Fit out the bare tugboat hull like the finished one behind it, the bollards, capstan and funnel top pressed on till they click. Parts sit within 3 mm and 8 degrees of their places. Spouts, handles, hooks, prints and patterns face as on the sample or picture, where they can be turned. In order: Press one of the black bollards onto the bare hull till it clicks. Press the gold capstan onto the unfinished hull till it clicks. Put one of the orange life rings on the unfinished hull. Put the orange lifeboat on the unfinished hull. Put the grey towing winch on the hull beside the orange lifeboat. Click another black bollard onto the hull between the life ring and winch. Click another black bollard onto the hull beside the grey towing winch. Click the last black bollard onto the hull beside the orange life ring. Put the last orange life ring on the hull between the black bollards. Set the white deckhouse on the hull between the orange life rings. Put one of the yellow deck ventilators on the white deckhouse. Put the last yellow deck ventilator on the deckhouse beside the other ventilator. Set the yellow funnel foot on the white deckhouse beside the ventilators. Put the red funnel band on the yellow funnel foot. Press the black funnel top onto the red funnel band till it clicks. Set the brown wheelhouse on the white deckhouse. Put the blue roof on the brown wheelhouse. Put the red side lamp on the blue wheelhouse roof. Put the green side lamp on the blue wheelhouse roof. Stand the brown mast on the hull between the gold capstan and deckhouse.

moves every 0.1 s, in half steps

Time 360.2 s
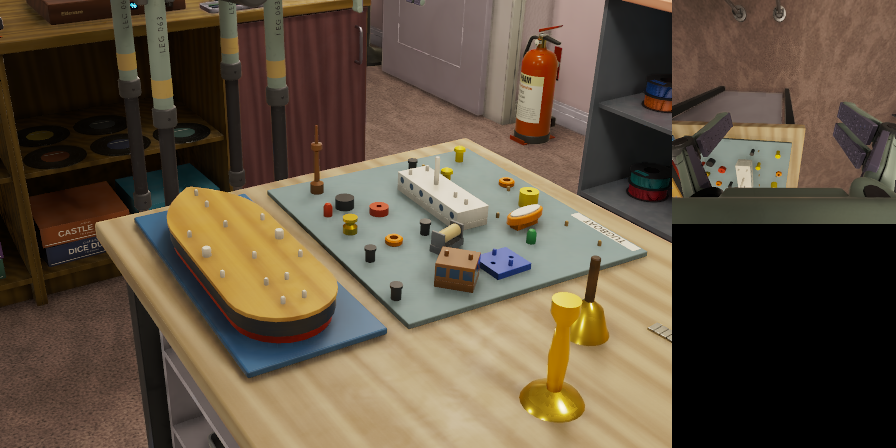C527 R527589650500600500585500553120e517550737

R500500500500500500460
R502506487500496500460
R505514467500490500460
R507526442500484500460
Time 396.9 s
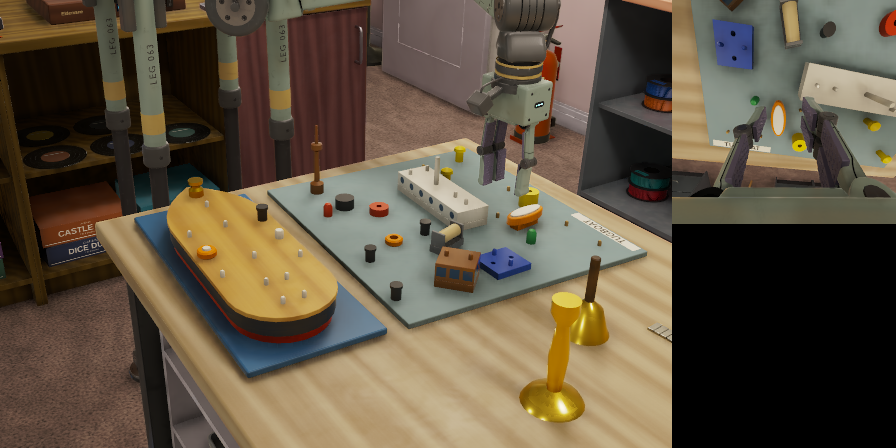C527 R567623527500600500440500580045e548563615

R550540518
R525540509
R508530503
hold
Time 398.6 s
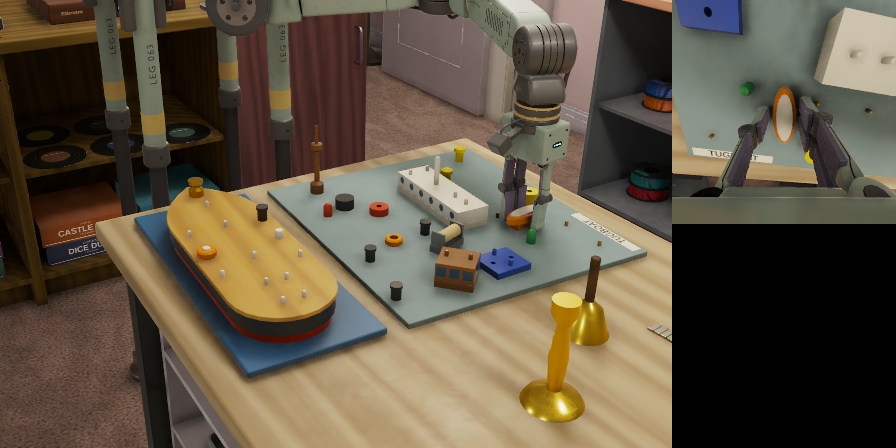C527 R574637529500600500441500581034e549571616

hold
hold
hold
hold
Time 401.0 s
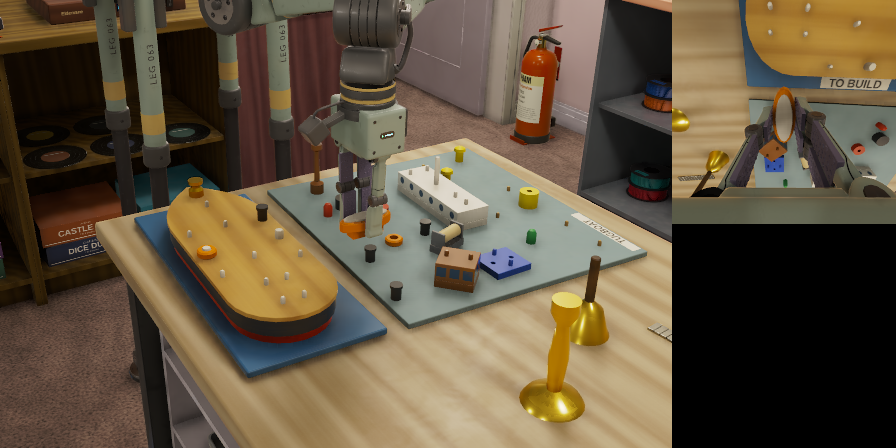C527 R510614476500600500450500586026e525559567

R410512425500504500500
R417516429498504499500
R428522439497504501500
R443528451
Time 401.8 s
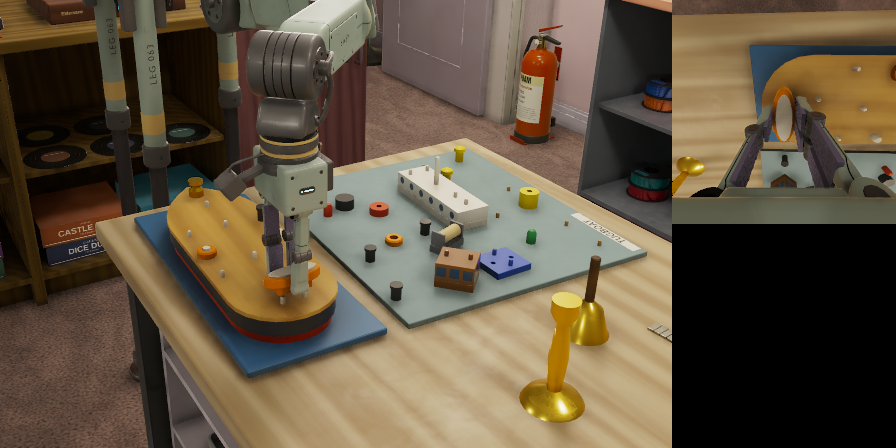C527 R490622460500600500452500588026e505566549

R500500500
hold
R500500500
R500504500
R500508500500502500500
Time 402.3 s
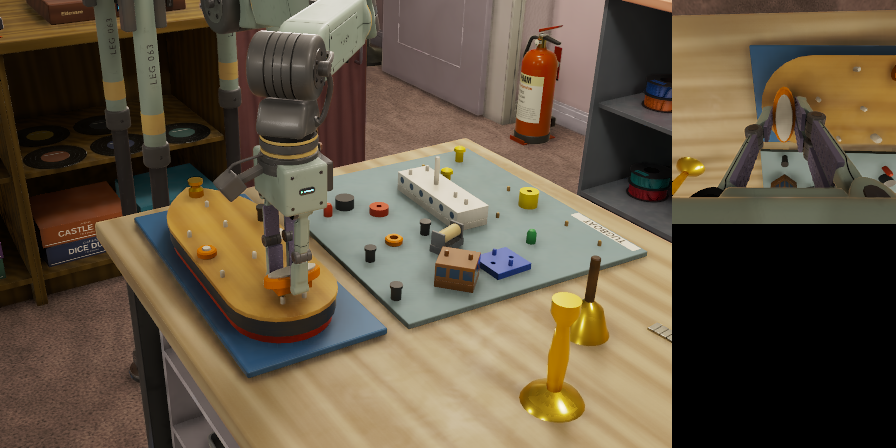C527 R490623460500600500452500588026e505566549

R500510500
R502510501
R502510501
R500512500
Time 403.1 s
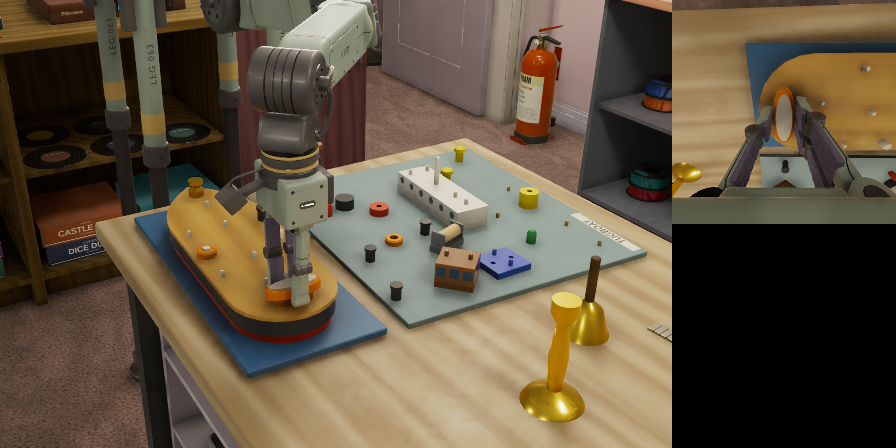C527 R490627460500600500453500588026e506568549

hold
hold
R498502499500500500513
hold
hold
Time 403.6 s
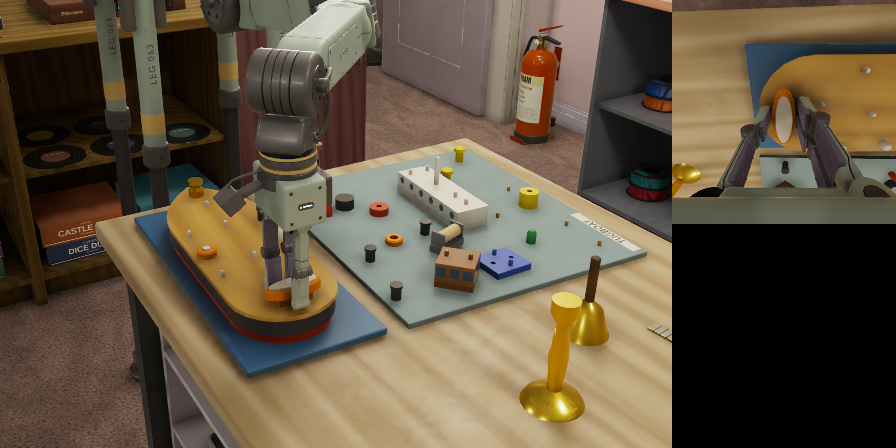C527 R490627460500600500453500588037e506568549

hold
hold
hold
R502488501
R502466504
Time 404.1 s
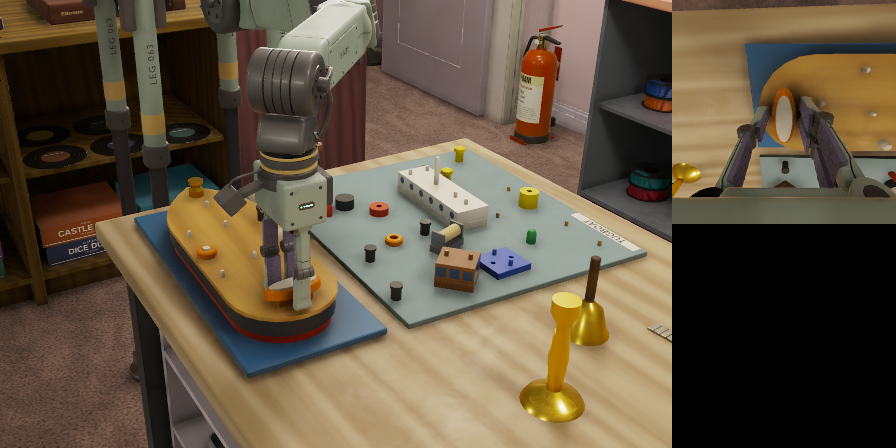C527 R490626460500600500453500588039e506568549

R515450514500498500500
R531448532500494500500
R554458552500490500503
R570468569500486500503
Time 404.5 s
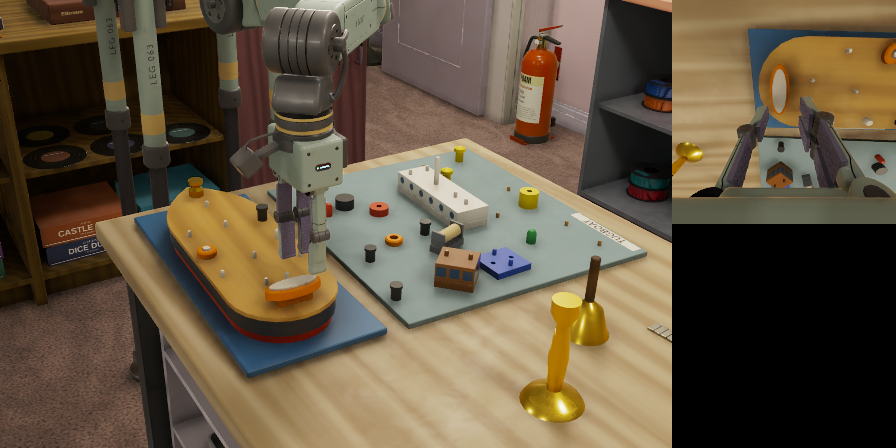C527 R496617466500600500450500586039e513562555

R577482579502486501503
R579494580502486501503
R582502582502484501503
R581506581502484501503
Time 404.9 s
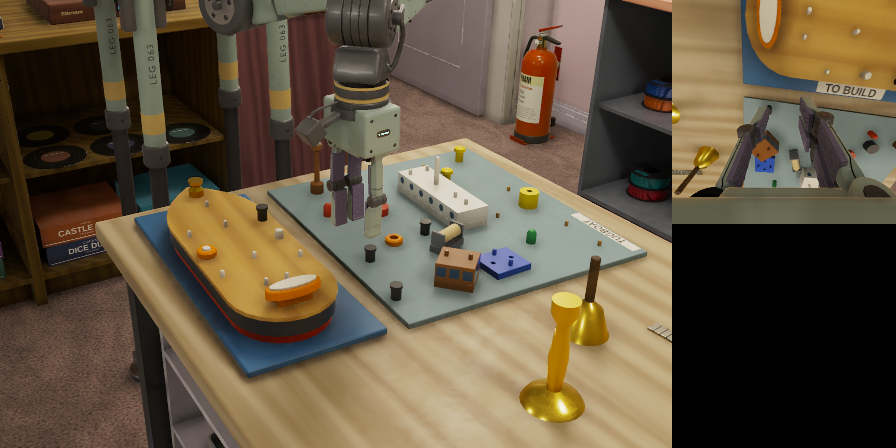C527 R512614482500600500441501581040e529559571

R581512581502486501500
R580516578502486501500
R579522577500486500500
R577526576500486500500
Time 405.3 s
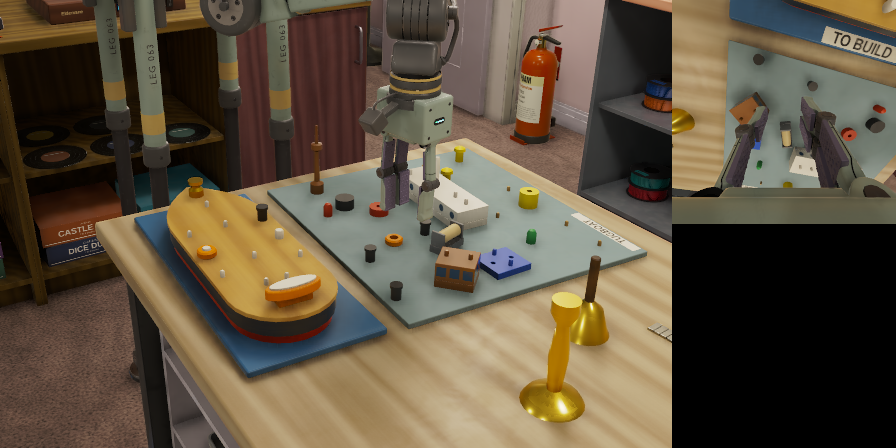C527 R529618498500600499433500574042e540559588

R570532572503486499500
R561538561503488499500
R544542543
R522538521500496500500
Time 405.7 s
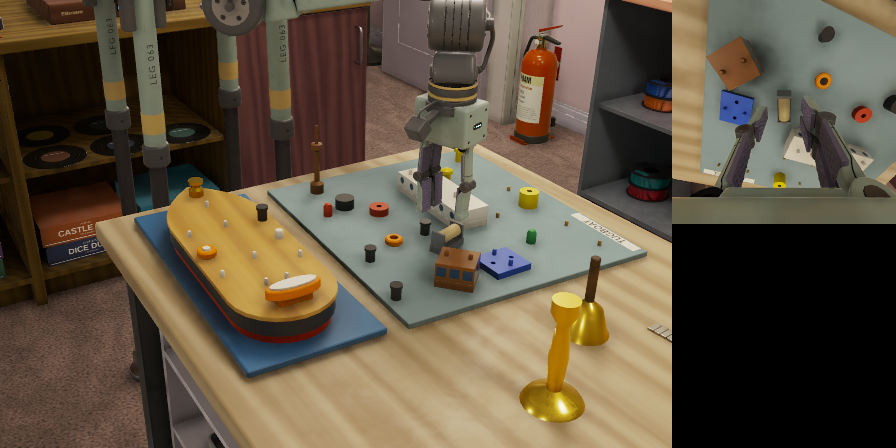C527 R542625511500600500427500568042e545562601

R507528507
hold
hold
hold
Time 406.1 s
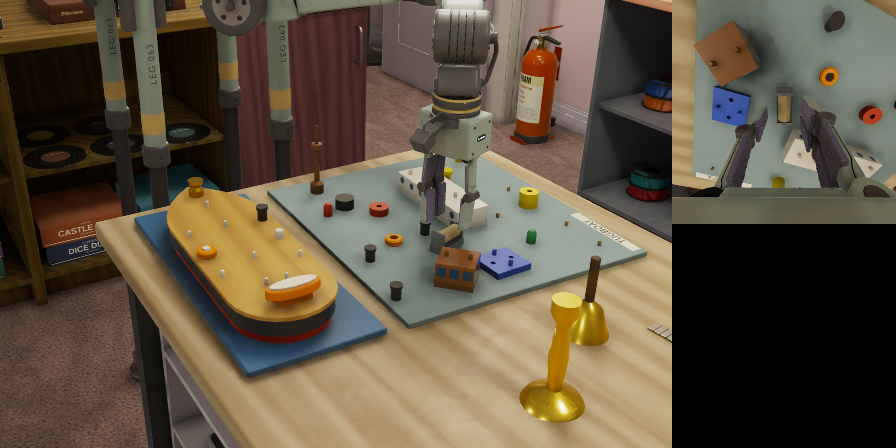C527 R543628512500600500426500568042e546564602

R500512500500502500500
R498526499
R498538499
R500538500
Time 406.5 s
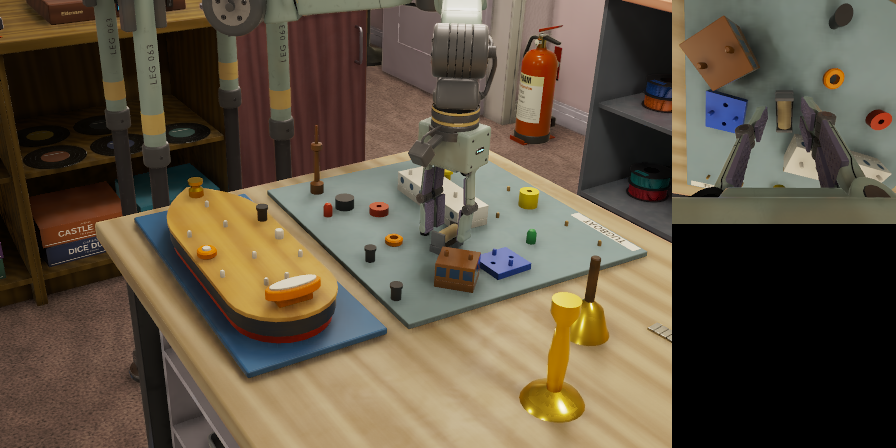C527 R542634511500600500427500568042e546566602

R500532500
R500522500
R500512500
hold
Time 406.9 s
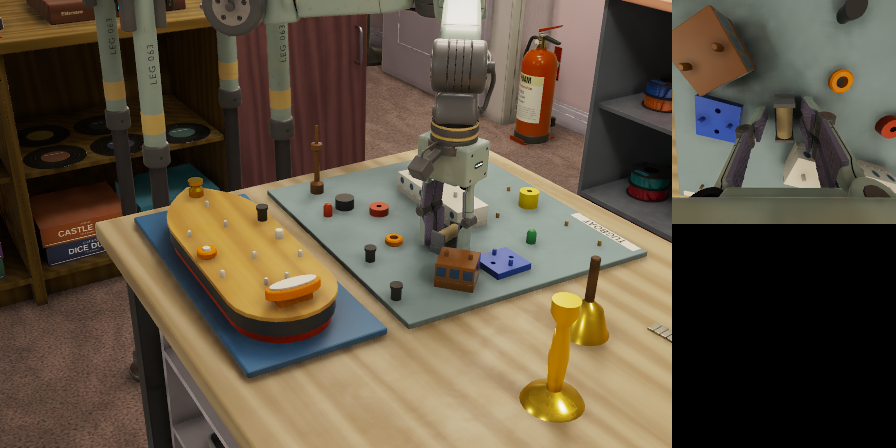C527 R542638511500600500427500568042e546568601

hold
R500500500500500500471
hold
hold
hold
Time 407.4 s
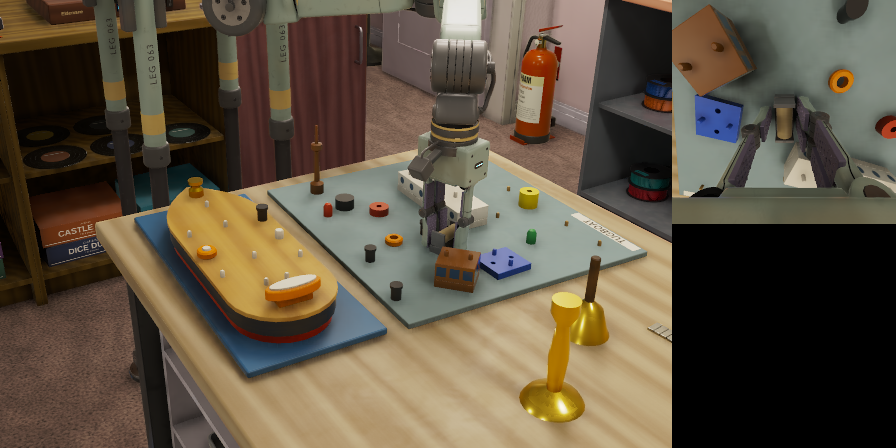C527 R542638511500600500427500568028e546568601

hold
hold
hold
hold
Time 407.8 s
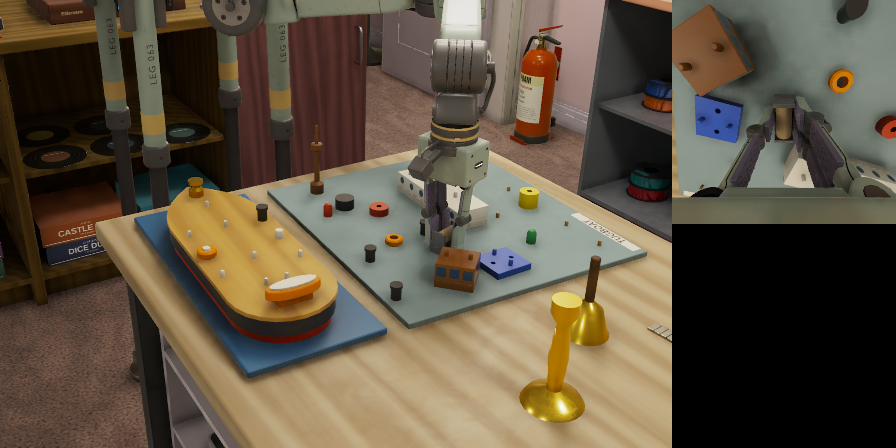C527 R542638511500600500427500568023e546568601

hold
hold
R498490499
R495472497500502500500
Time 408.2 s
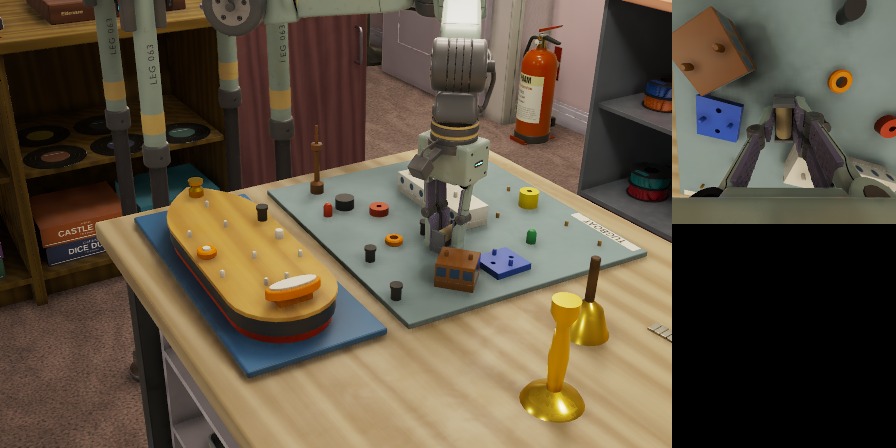C527 R542637511500600500427500568023e546568601

R482458488500504500500
R463454473500506500500
R440454456500510500500
R425458446500512500500
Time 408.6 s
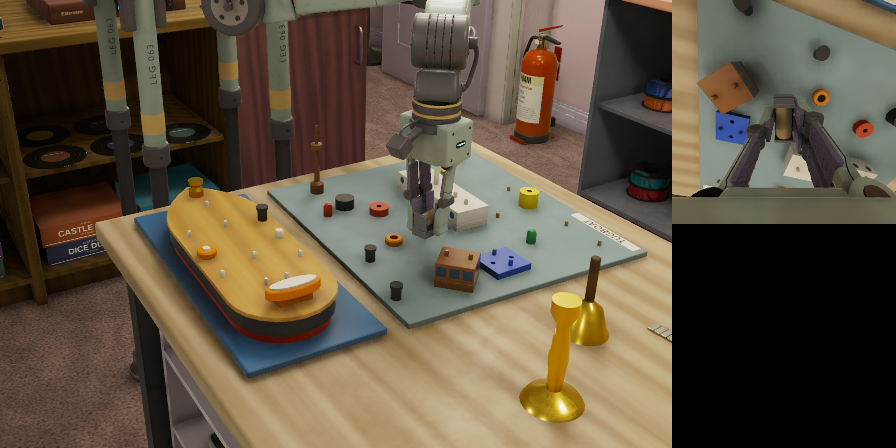C527 R536629507500600500430500571023e544564597

R415464440500514500500
R413468436500514500500
R413472436500514500500
R411476435500514500500
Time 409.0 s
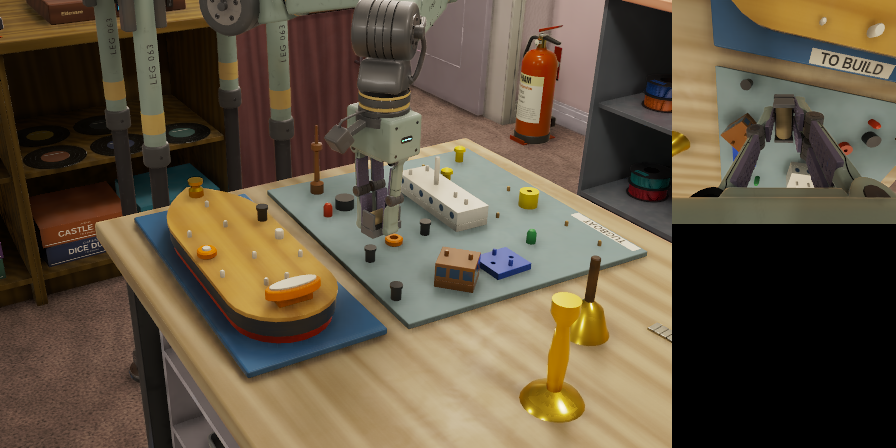C527 R515621492500600500438500579023e537561582

R410482437500514500500
R410484437500514500500
R413488436499514502500
R411492435497514501500
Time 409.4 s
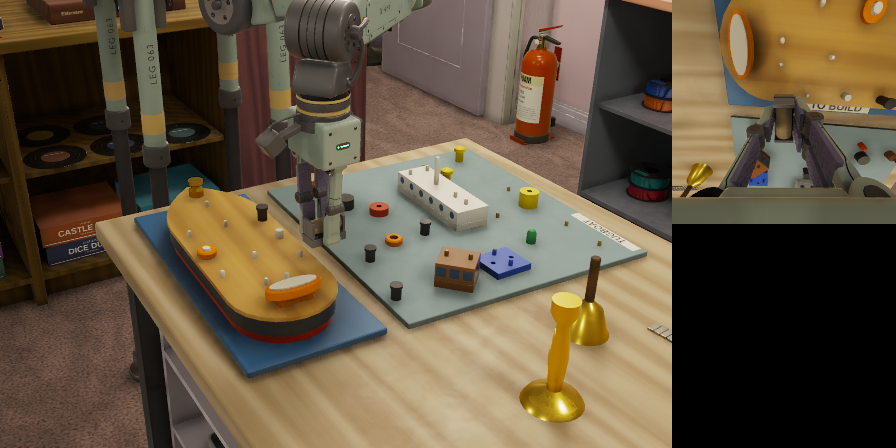C527 R497618479500600501447499585023e526560567

R420502443498512499500
R434512455498510499500
R456520469500506500500
R478528483499504502500
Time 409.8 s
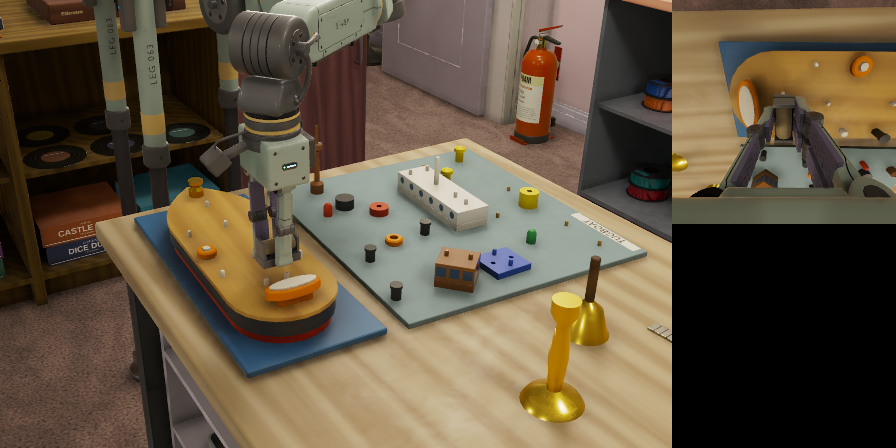C527 R485621471500600501452499588023e515562556

R494524494
hold
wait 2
R500500500
R500504500
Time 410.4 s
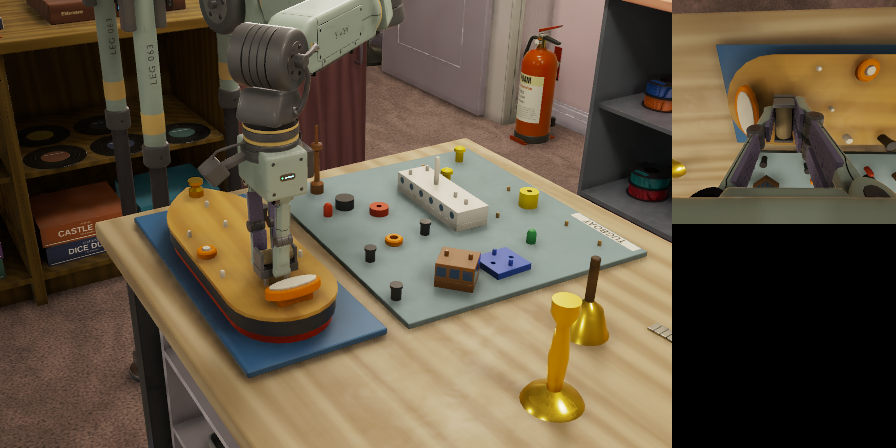C527 R485623470500600500452500588023e515564556

R500508500500498500500
R500512500
R500510500
R500510500
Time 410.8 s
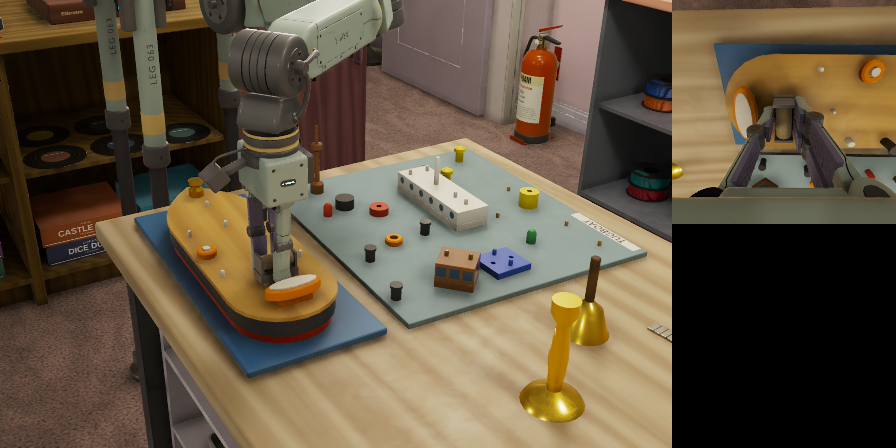C527 R485625470500600500452500588023e515565556

R500510500
R500512500
R500510500
hold
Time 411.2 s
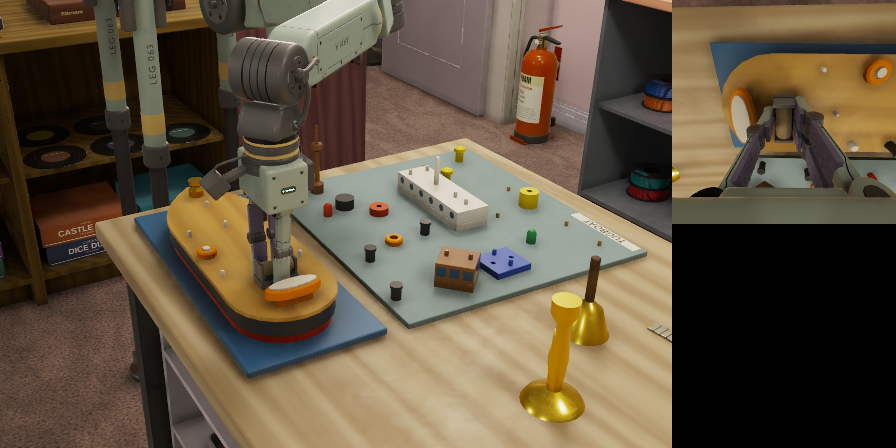C527 R485627470500600500452500588023e515566556

hold
R500502500500500500510
R500502500500500500509
hold
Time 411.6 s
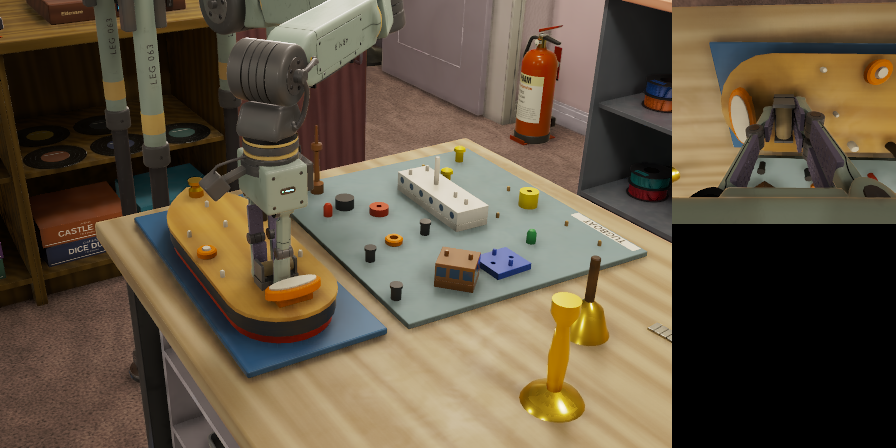C527 R484628470500600500452500588027e515566556

hold
hold
hold
R500488500
R500464500
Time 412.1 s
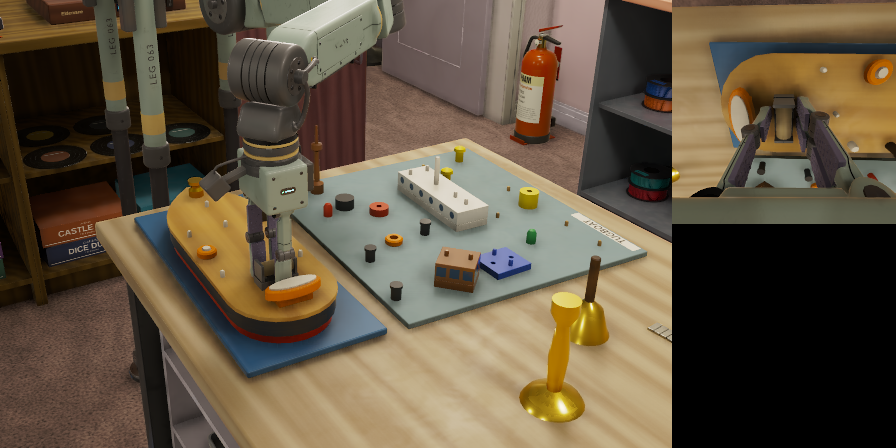C527 R485627470500600500452500588032e515566556

R506444506500498500500
R513438516500496500500
R532450535500492500503
R555466555500488500503
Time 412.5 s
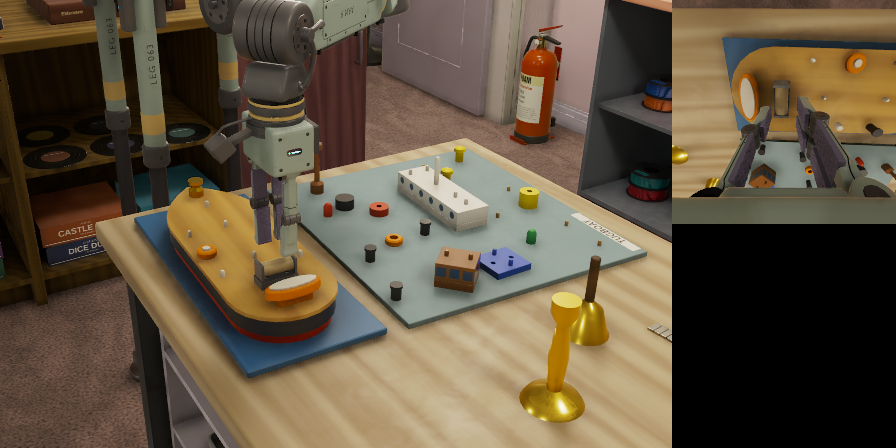C527 R487616474500600499449500586032e518560559

R569490574502484501500
R573510579502482501500
R575526580503482499500
R576538581501482498500
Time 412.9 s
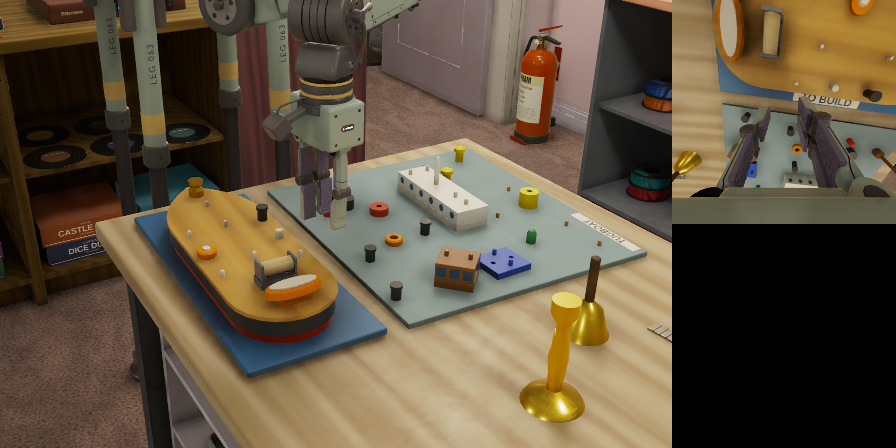C527 R502616489500600500439500579035e531558575

R566548571500484500500
R554556559502486501500
R539556542502490501500
R521548523
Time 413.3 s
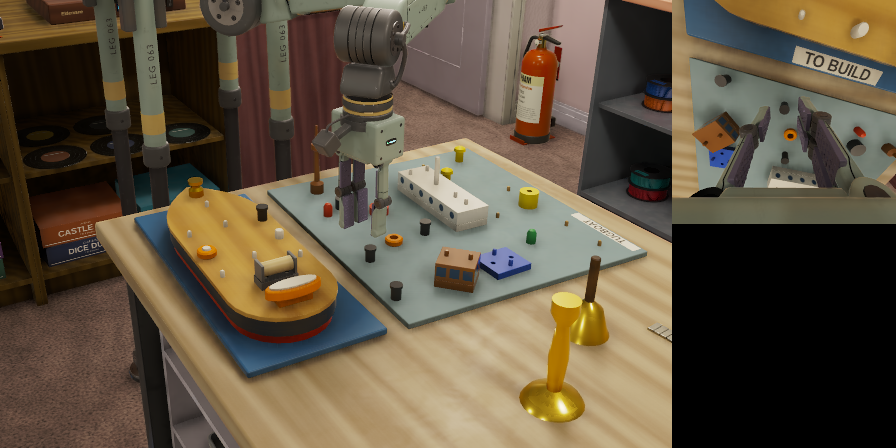C527 R514627501500600500432500573035e540562588

R507532507
hold
hold
R500500500
hold
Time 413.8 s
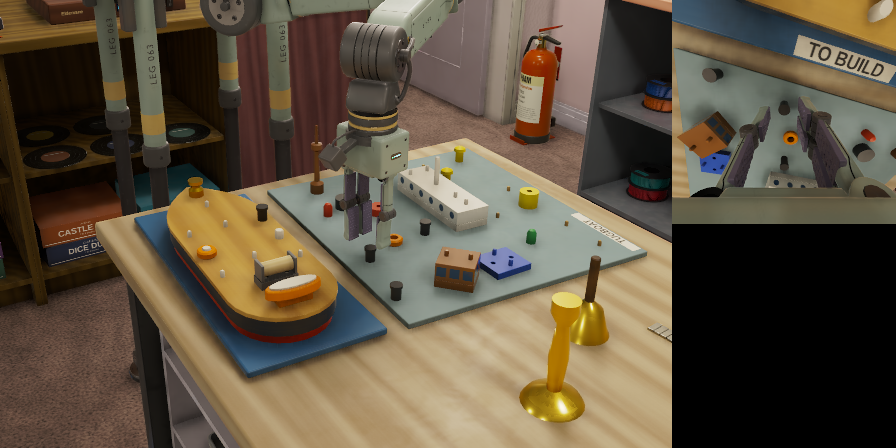C527 R515631502500600500431500573035e541563589

R500508500
R500518500
R502526501
R500522500
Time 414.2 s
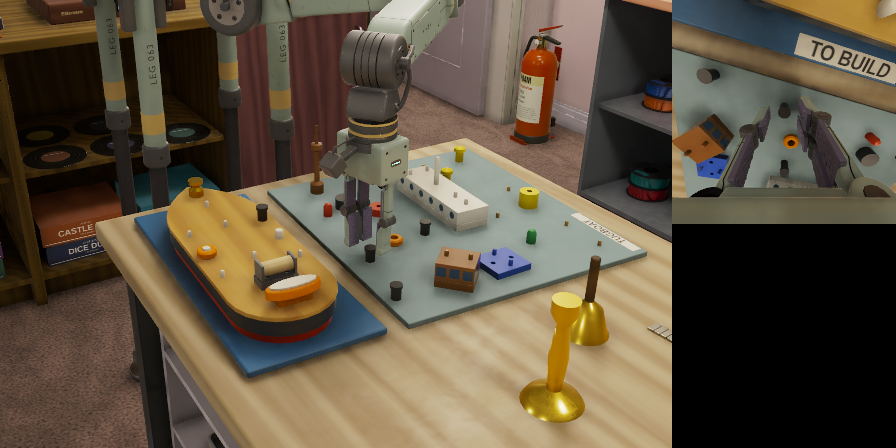C527 R515634502500600500431500573035e541565589

R500514500
R500506500
hold
hold
